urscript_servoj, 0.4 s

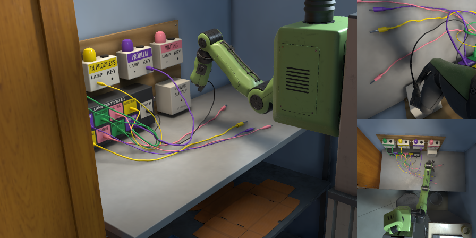R joints 46 10 85 -101 -125, 671 -307 983, 63 -63 -46, -3 57 -82, 1, tips 18 34 107, 19 57 108, 7 44 65, -10 42 57. Torso joints 672. Base. Camera -409 918 1455, 66 -66 -36, -72 -69 -6
servoj([0.7948, 0.1689, 1.4848, -1.7669, -2.1847])
rq_move(251)
set_thumb([0.018, 0.034, 0.107])
set_index([0.019, 0.057, 0.108])
set_middle([0.007, 0.044, 0.065])
set_ring([-0.010, 0.042, 0.057])
set_torso([0.672])
set_base([0.000, 0.000, 0.0000])

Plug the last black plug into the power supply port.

servoj([0.7994, 0.1678, 1.4868, -1.7730, -2.1852])
rq_move(255)
set_thumb([0.018, 0.038, 0.105])
set_index([0.019, 0.053, 0.106])
set_ring([-0.010, 0.043, 0.057])
set_torso([0.628])
